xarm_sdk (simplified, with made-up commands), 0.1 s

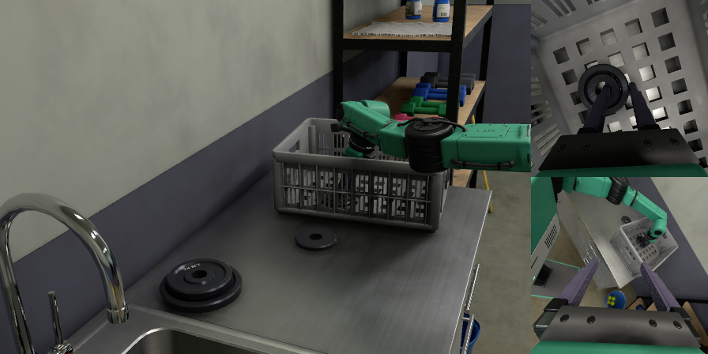R 305 -48 377, 19 73 -66, 92 9 37, 80. L 621 342 26, 28 19 -94, 54 -84 0, 36. Camera -579 1015 625, 87 -33 -37, -37 -93 -5
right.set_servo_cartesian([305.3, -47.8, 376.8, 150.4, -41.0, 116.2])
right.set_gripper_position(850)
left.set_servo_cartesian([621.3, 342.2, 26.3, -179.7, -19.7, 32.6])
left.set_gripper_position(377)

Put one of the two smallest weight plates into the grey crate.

right.set_servo_cartesian([304.9, -48.2, 376.9, 150.4, -41.1, 116.3])
left.set_servo_cartesian([621.1, 342.6, 25.3, -179.6, -20.1, 32.6])
left.set_gripper_position(516)
